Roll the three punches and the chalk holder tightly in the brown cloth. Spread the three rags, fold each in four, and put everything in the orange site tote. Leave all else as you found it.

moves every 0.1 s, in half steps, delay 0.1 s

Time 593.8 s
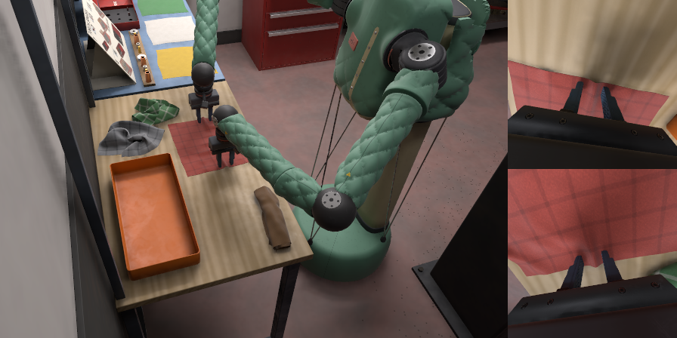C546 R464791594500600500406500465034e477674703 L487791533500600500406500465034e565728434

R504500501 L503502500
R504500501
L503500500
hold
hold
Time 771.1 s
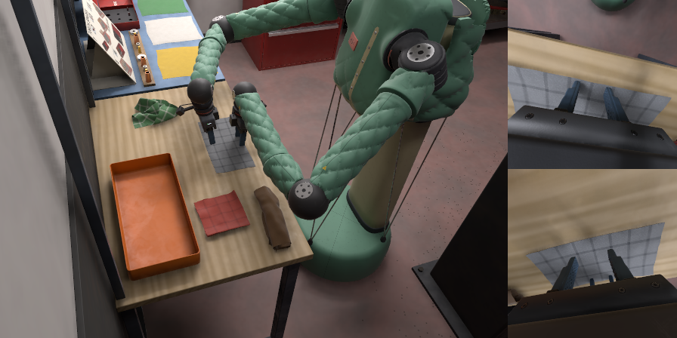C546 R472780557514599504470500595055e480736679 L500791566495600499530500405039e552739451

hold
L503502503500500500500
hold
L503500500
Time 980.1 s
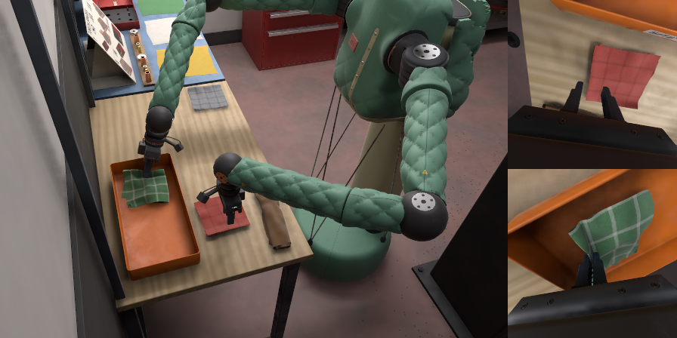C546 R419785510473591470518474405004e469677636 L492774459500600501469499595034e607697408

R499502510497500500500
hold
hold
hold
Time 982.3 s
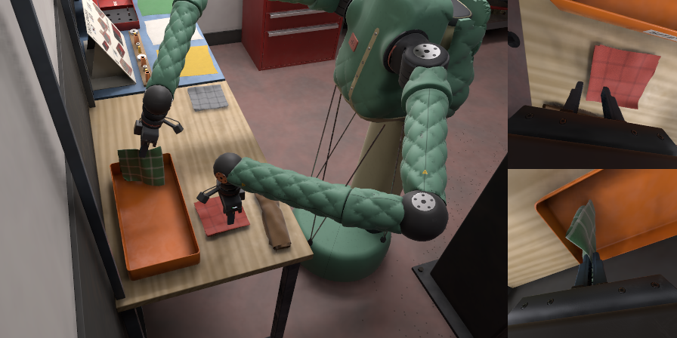C546 R420757508469594489518495402004e472657628 L492774459500600501469499595034e607696408

R498452517504500501500
R497452519504500501500
R497452519
R497452519503500500500e504490493
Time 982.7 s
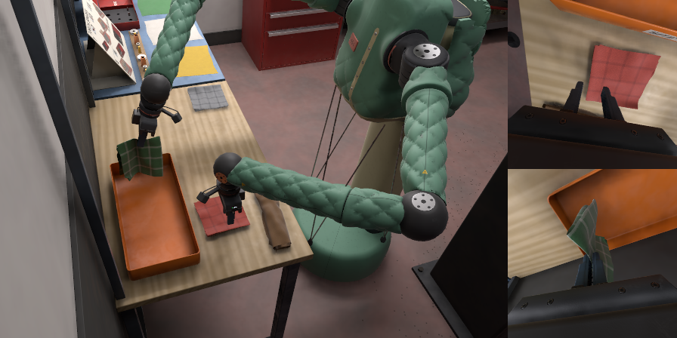C546 R419747511468594492518498402004e473651630 L492774459500600501469499595034e607696408

R495458520504500501500
R492466527
R492478536
R490486544
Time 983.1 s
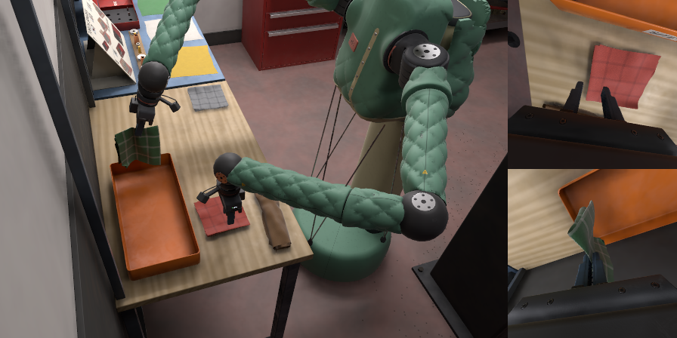C546 R418739515468594494519500402004e474646633 L492774459500600501469499595034e607697408

R488492546
R486494549
R487496547
R488498546
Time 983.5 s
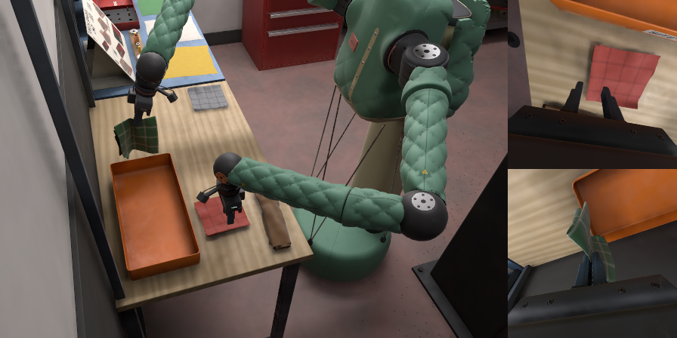C546 R415738524468594494519500402004e474645642 L492774459500600500469500595034e607697408

R489502542e495512512
R491512537
R492522533
R493530529
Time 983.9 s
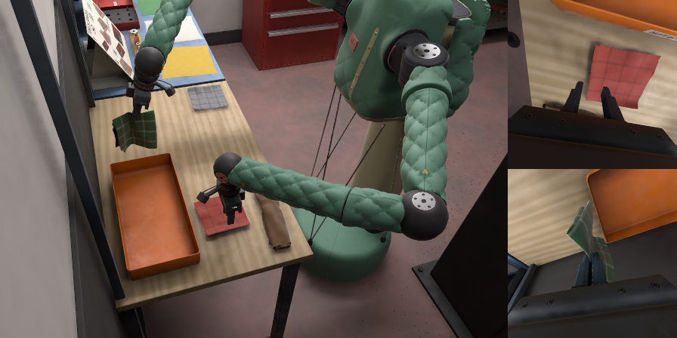C546 R412739532468594494518500402004e473644649 L492774459500600501469499595034e607696408

R493528526
R495520520
R499510513
R502502507
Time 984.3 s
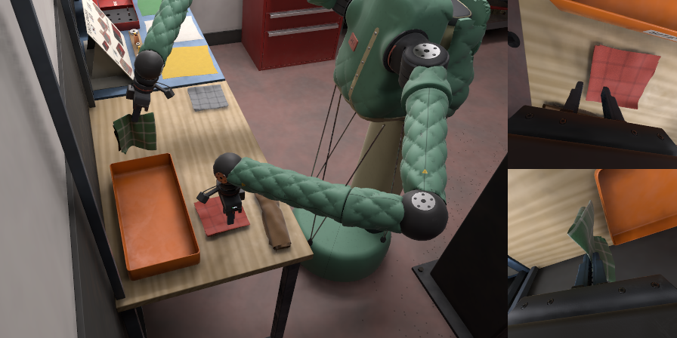C546 R410745537468594494518500402004e472647652 L492774459500600501469499595034e607696408

hold
R503498503
hold
hold
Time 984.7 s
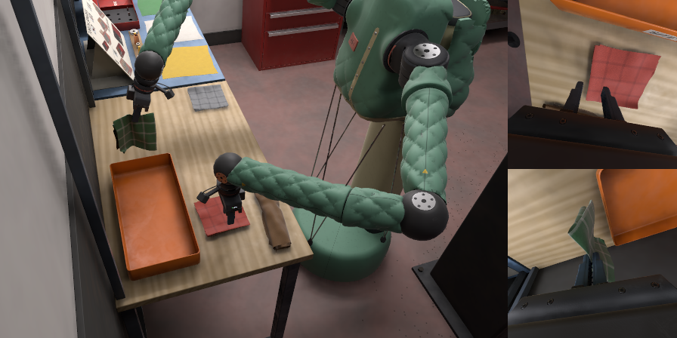C546 R410746537468594494518500402004e472648652 L492774459500600501469499595034e607696408

hold
hold
hold
hold
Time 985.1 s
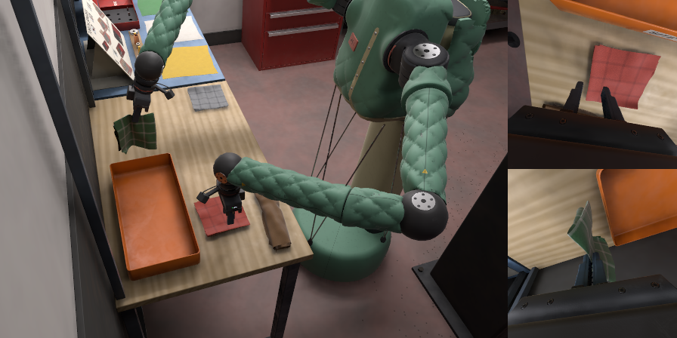C546 R410746537468594494518500402004e472648652 L492774459500600501469499595034e607696408

hold
hold
hold
hold
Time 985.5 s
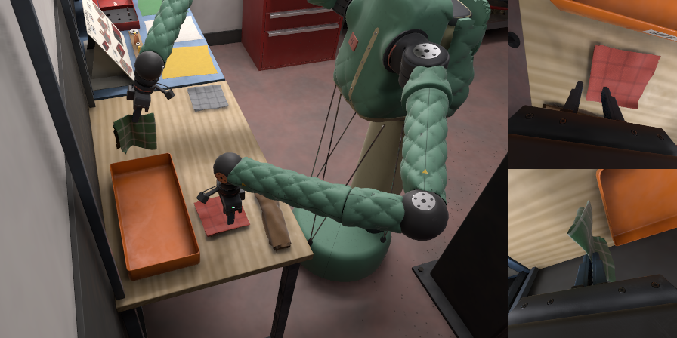C546 R410746537468594494518500402004e472648652 L492774459500600501469499595034e607696408

hold
hold
hold
hold
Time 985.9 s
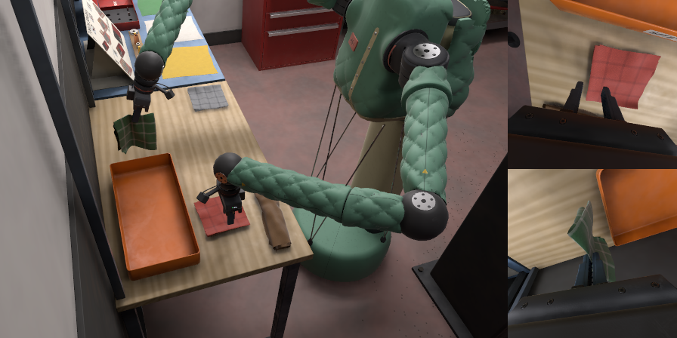C546 R410746537468594494518500402004e472648652 L492774459500600501469499595034e607696408

hold
hold
hold
hold
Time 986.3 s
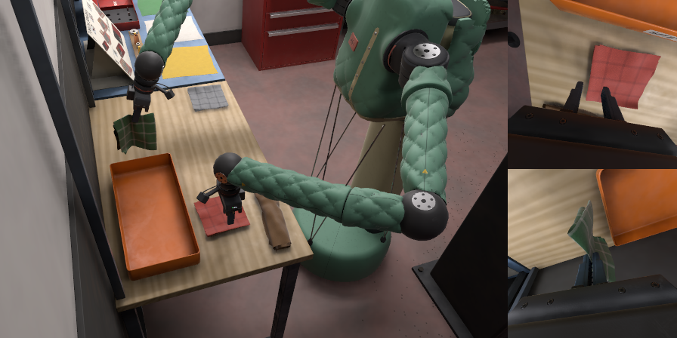C546 R410746537468594494518500402004e472648652 L492774459500600501469499595034e607696408

hold
hold
hold
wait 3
R501498501
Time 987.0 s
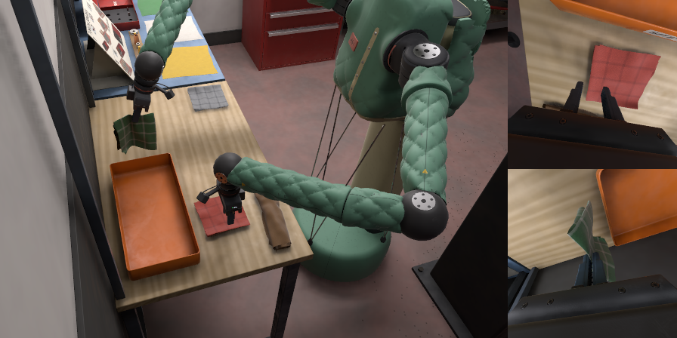C546 R410746537468594494518500402004e472648652 L492774459500600501469499595034e607696408

R503502500
R505508497503500500500
R505514494
R508518491504500501500
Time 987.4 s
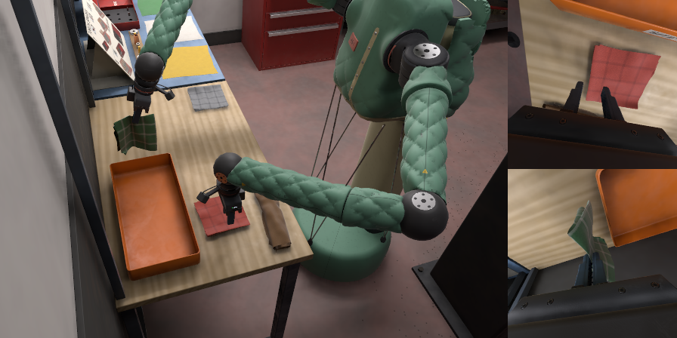C546 R411747537468595495519501402004e472648651 L492774459500600501469499595034e607696408

R507520490504500501500
R509516487504500501500
R509514484506500503500
R509510484507500501500
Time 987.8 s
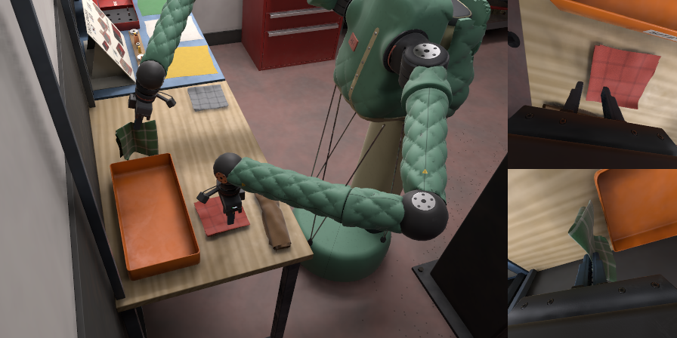C546 R412752534468595498519504402004e472650646 L492774459500600501469499595034e607696408

R509510481507500501500
R509508481506500503500
R509510481506500503500
R509508481507500501500
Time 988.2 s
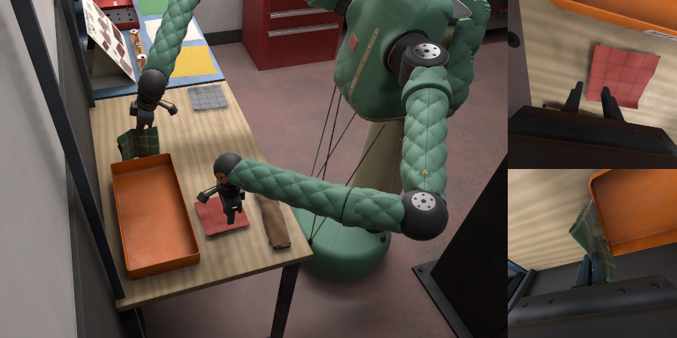C546 R413754529467594502519509402004e472652639 L492774459500600501469499595034e607696408

R509508481507500501500
R509508478507500501500e505522440
R510510480506500503500
R510506480506500503500
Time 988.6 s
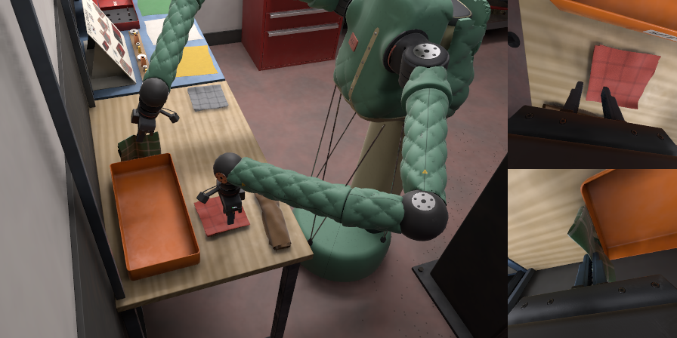C546 R415757525466594507519514403004e473653631 L492774459500600500469500595034e607696408

R509506481507500501500
R507506480507500501500
R509508478509500502500
R509506478507500504500
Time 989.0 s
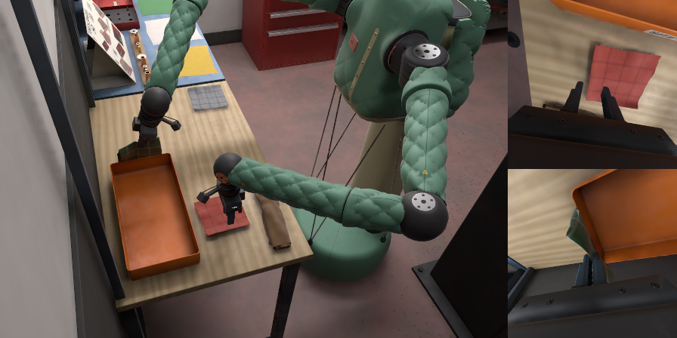C546 R417759520465593511518519404004e474654624 L492774459500600501469499595034e607697408

R512506478506500503500
R509506481507500501500
R510506480507500501500
R510506480506500503500
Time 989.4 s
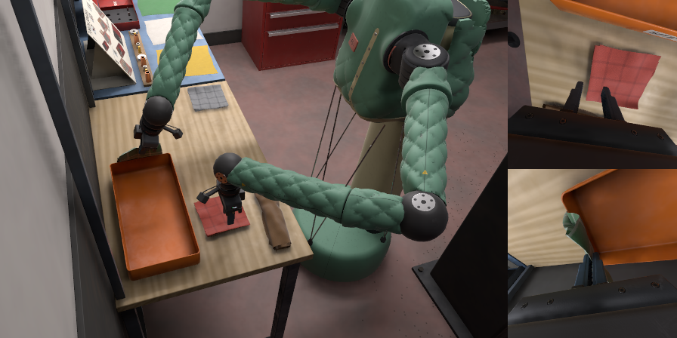C546 R418761515464592516518524405004e476656616 L492774459500600501469499595034e607697408

R509504478506500503500
R509504481507500501500
R508504483
R508504488504500501500
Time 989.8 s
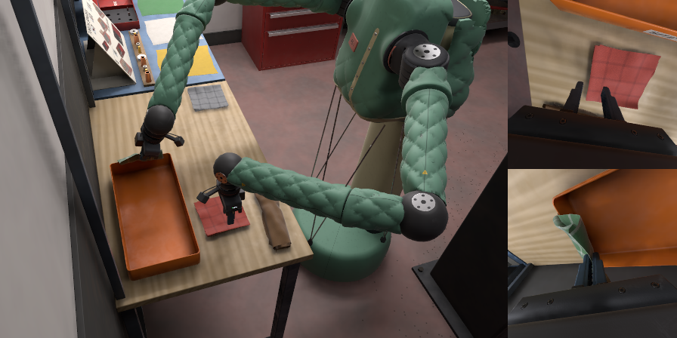C546 R420763510463591521518529406004e478658609 L492774459500600501469499595034e607697408

R504500496
hold
R501496501
hold
